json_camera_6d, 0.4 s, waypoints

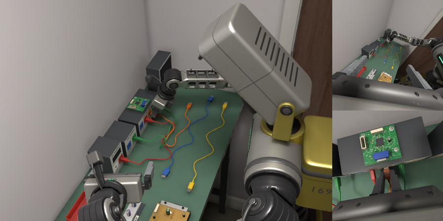R -45 9 1546, -34 59 73, 37 -63 68, 16. L -95 133 876, 11 -28 95, 99 -6 -13, 110. Base. Camera 1071, -6 -75 -66
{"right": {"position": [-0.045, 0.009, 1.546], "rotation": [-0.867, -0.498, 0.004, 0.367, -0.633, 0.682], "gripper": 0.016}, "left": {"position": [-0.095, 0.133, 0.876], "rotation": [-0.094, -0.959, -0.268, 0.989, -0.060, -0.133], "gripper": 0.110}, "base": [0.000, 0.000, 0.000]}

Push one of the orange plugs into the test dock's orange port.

{"right": {"position": [-0.058, 0.005, 1.551], "rotation": [-0.864, -0.504, -0.003, 0.366, -0.632, 0.683], "gripper": 0.000}, "left": {"position": [-0.095, 0.133, 0.877], "rotation": [-0.095, -0.959, -0.267, 0.989, -0.061, -0.134], "gripper": 0.110}, "base": [0.000, 0.000, 0.000]}
